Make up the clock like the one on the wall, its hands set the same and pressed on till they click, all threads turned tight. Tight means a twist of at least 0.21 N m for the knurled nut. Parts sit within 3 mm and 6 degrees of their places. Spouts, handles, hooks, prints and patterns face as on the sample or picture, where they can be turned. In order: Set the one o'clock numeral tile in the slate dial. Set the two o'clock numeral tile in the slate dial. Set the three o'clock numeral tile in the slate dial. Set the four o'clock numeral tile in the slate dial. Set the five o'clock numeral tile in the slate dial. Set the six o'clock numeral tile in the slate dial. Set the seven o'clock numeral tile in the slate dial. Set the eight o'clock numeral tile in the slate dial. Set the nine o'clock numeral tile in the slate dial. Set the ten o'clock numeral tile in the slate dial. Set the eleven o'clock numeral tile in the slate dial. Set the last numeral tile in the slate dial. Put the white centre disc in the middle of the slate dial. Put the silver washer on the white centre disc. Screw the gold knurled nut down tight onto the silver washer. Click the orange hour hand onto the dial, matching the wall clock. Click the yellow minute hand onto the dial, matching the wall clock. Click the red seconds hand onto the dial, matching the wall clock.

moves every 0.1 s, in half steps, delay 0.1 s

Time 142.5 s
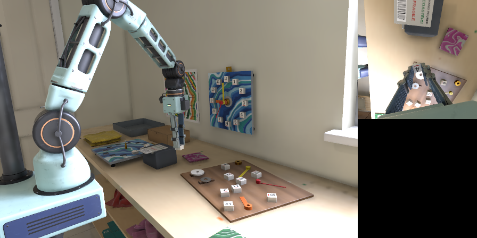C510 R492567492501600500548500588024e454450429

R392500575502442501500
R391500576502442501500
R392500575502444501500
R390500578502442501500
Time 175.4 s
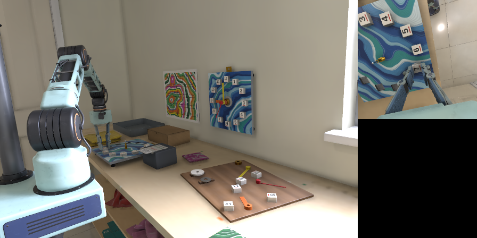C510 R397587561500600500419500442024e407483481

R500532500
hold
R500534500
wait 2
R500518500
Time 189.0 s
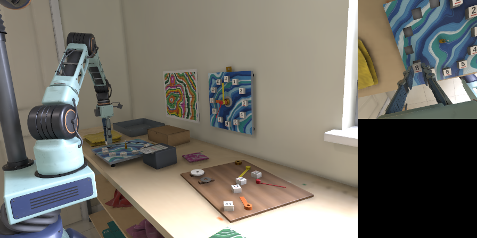C510 R399582575500600500558500419024e410469499

hold
hold
hold
R502506501500498500500
R503512503
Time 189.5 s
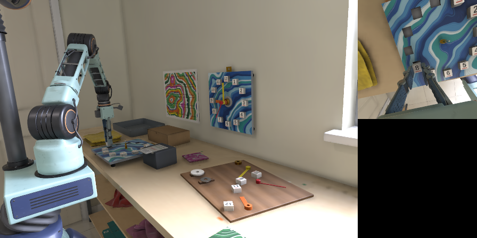C510 R399583575500600500558500419024e410469499

R503514503
R502510501
R500508500
R498510499
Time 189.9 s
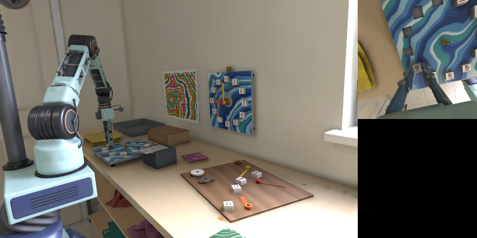C510 R400585575500600500559500419024e410471500

R498518499
R500524500
R500528500
R500532500
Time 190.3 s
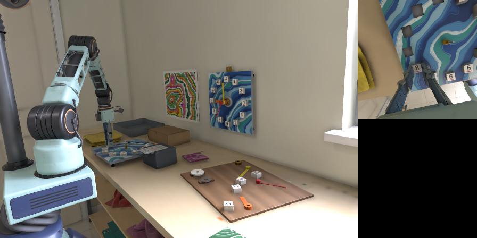C510 R399587575500600501559500419024e410471501

hold
hold
R500516500
R500502500499500502512
R500500500
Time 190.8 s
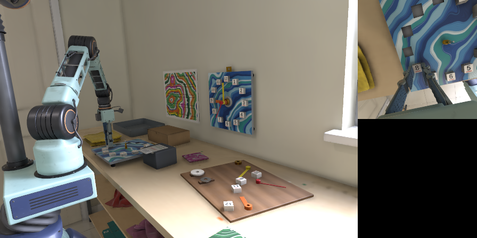C510 R399587575500600501559500419024e410472501

R500498500500500500500
R500498500
R500496500
R502478501
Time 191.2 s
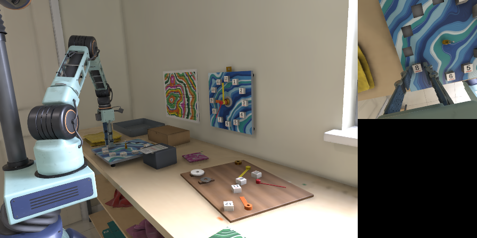C510 R399587575500600500559500419036e410471501

R504456498
R521438484
R542432464
R570444443
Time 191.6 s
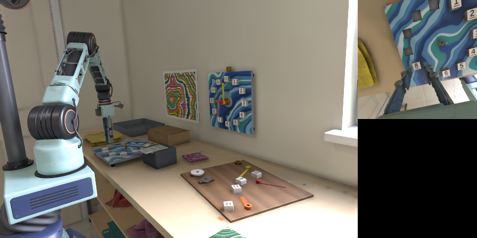C510 R401578574500600501559500419036e411467497

R589466428500502500500
R600486419
R602494416497502500500
R602498416
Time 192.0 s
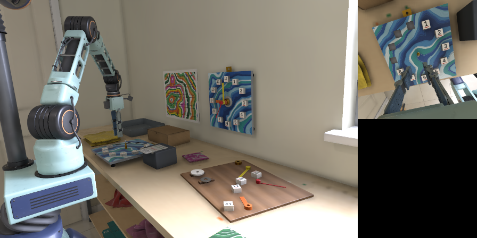C510 R419570560500600501558501419036e417456483

R601500417
R602500416498502499500
R604500417
R601500417
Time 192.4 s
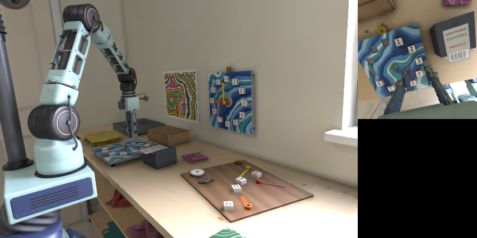C510 R442570541500600501557501418036e423451471

R601500417498502499500
R601500417
R601500417498502499500
R601500417
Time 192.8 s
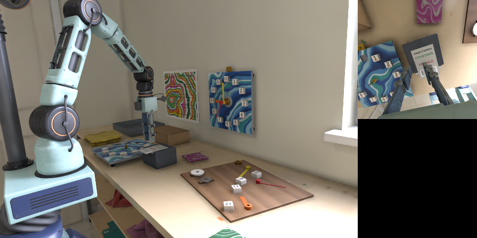C510 R464570523500600501556500417036e428448462

R600500419500502500500
R601502417
R602502416498502499500
R600500419
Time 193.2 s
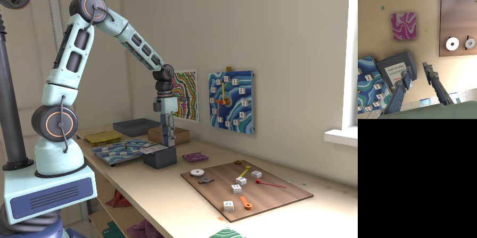C510 R484570508500600501555501417036e434449457

R600500419498502499500
R604500417
R602500416498502499500
R601500417498502499500
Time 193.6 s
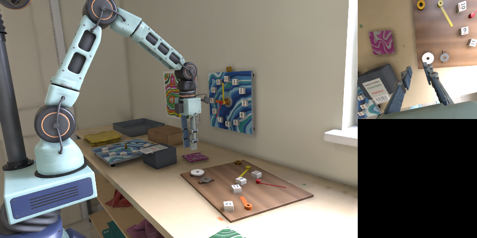C510 R509570488499600500554501416036e444452454

R601502417
R601508417498502499500
R597514422
R588526430501502498500
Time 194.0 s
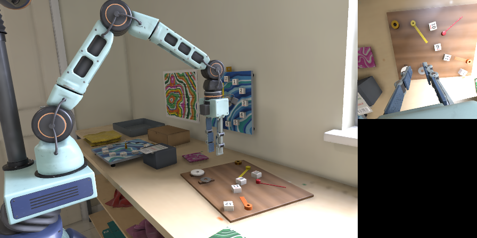C510 R529570472499600500553500416036e457459450

R571538442
R547548461
R526550480
R511538493
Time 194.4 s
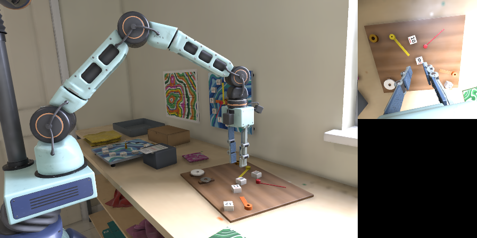C510 R547578457499600501553501415036e470469445

R501524498
R499510502
R499504502498500499500
hold
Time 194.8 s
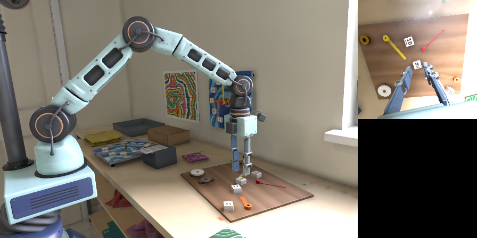C510 R548584456500600500553501415036e473471445

hold
R500510500
R500520500
R500526500
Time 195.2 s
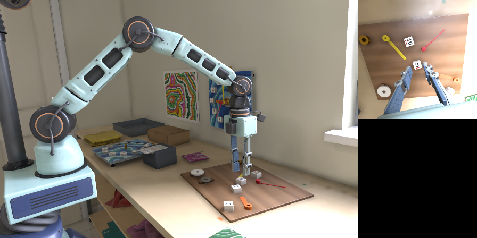C510 R548585456500600500553500415036e473472446

R498526499
R498522499
R500514500
hold
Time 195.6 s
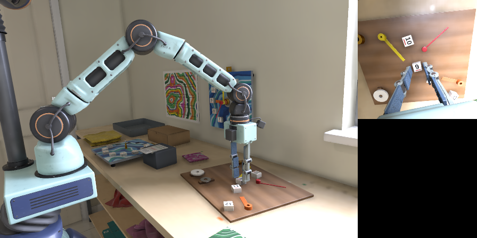C510 R548590456500600500553500415036e475474446

R500502500500502500463
R500502500
R500502500500500500500
hold
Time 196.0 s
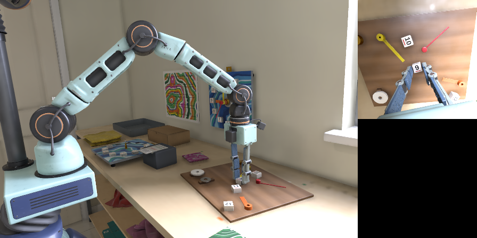C510 R548591456500600500552500414026e475474446

hold
hold
R500496500
R500478500
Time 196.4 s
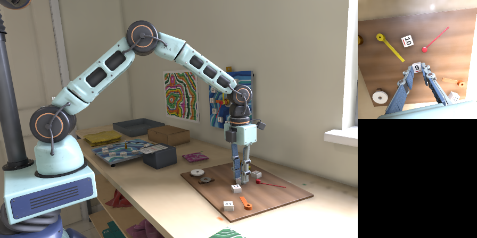C510 R548591456500600500552500415024e475474446

R499452502
R491426511
R477412522
R451420548
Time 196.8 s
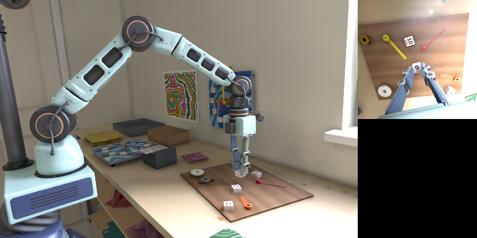C510 R547582457500600500552500415024e471470446

R423438572500498500500
R409464586
R404484592500498503500
R403498594500498503500
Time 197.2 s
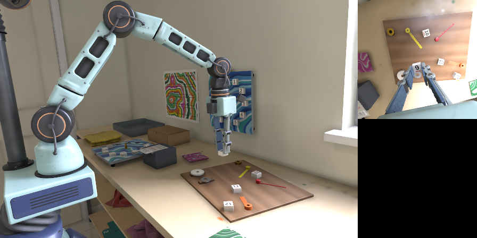C510 R532568471501600500553499415024e456458450

R404500592
R403500591
R401500592500498503500
R403500594
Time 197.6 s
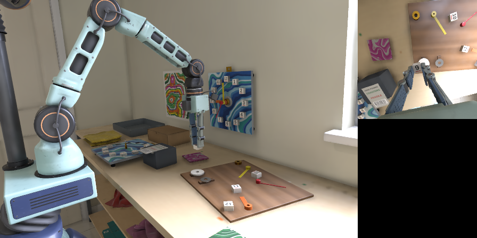C510 R511567491501600500553499415024e445452455

R403500594502498501500
R401500592
R403498591500498500500
R403500594
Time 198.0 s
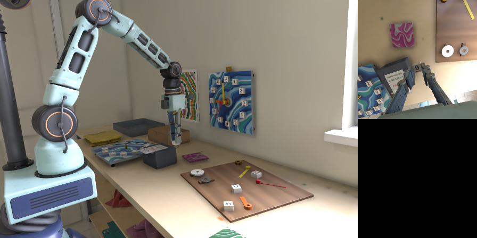C510 R489568511500600500555500416024e436450460

R403500594502498501500
R403500594
R401500592502498501500
R401502592
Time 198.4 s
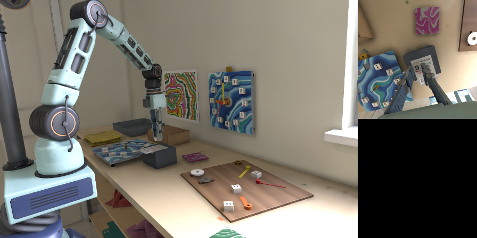C510 R468567531501600500556500417024e430451467

R404500592500498500500
R404500592
R401500592502498501500
R401500592502496501500
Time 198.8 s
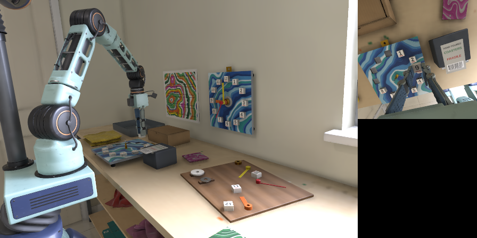C510 R446567551501600499557499418024e425455478

R404502592
R404508592
R407514589
R414526580503498500500
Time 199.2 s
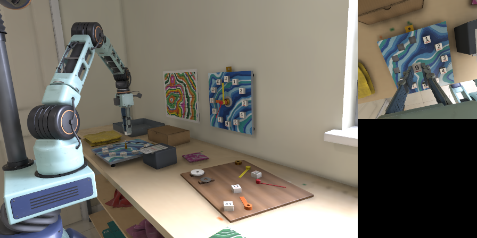C510 R425568571500600499558499419024e419463491

R431540565
R456550544
R478554524
R492540509
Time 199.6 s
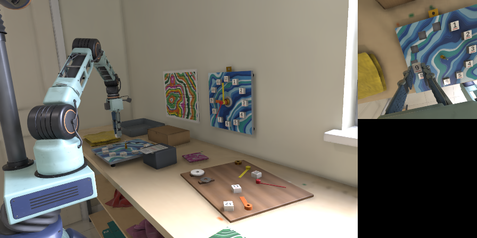C510 R409576585501600499559499419024e412475503

R499526502
hold
R501504498
hold
